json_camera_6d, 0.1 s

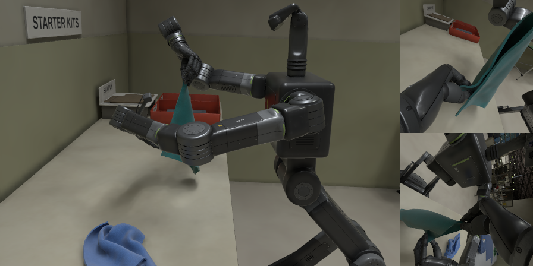R -45 -182 1290, -19 97 -16, 94 13 -32, 0, tips 16 39 125, 22 50 126, 4 46 124, -12 47 122, -28 49 109. L -117 24 1319, 75 55 37, 28 24 -93, 0, tips 16 -37 125, 24 -51 126, 5 -51 127, -12 -47 121, -27 -49 109. Base. Camera 602, 4 -96 -29
{"right": {"position": [-0.045, -0.182, 1.290], "rotation": [0.287, 0.210, 0.935, 0.939, 0.131, -0.318], "gripper": 0.000, "thumb": [0.016, 0.039, 0.125], "index": [0.022, 0.050, 0.126], "middle": [0.004, 0.046, 0.124], "ring": [-0.012, 0.047, 0.122], "little": [-0.028, 0.049, 0.109]}, "left": {"position": [-0.117, 0.024, 1.319], "rotation": [0.596, -0.803, -0.029, 0.279, 0.240, -0.930], "gripper": 0.000, "thumb": [0.016, -0.037, 0.125], "index": [0.024, -0.051, 0.126], "middle": [0.005, -0.051, 0.127], "ring": [-0.012, -0.047, 0.121], "little": [-0.027, -0.049, 0.109]}, "base": [0.000, 0.000, 0.000]}

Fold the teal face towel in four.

{"right": {"position": [-0.048, -0.183, 1.304], "rotation": [0.296, 0.197, 0.935, 0.936, 0.134, -0.325], "gripper": 0.000, "thumb": [0.016, 0.052, 0.121], "index": [0.020, 0.041, 0.122], "middle": [0.004, 0.044, 0.123], "ring": [-0.012, 0.048, 0.122], "little": [-0.028, 0.050, 0.109]}, "left": {"position": [-0.127, 0.017, 1.298], "rotation": [0.657, -0.752, 0.051, 0.304, 0.202, -0.931], "gripper": 0.000, "thumb": [0.017, -0.063, 0.114], "index": [0.020, -0.037, 0.120], "middle": [0.005, -0.043, 0.122], "ring": [-0.012, -0.047, 0.121], "little": [-0.027, -0.049, 0.109]}, "base": [0.000, 0.000, 0.000]}
